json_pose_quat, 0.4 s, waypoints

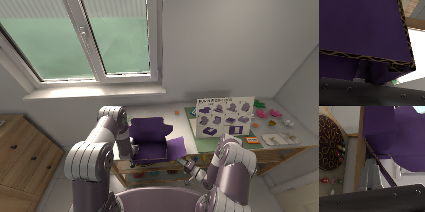R 365 -111 21, 64 76 -12, 2 14 99, 0. L 439 184 24, 57 4 -82, -5 100 1, 13. Base. Camera 22 -1 828, 72 0 -69, 1 -100 0
{"right": {"position": [0.365, -0.111, 0.021], "rotation": [0.253, 0.231, 0.712, 0.612], "gripper": 0.000}, "left": {"position": [0.439, 0.184, 0.024], "rotation": [0.300, -0.024, 0.953, 0.012], "gripper": 0.013}, "base": [0.000, 0.000, 0.000]}

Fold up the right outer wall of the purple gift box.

{"right": {"position": [0.386, -0.096, 0.076], "rotation": [0.191, 0.136, 0.807, 0.542], "gripper": 0.038}, "left": {"position": [0.440, 0.184, 0.019], "rotation": [0.312, -0.021, 0.949, 0.024], "gripper": 0.004}}
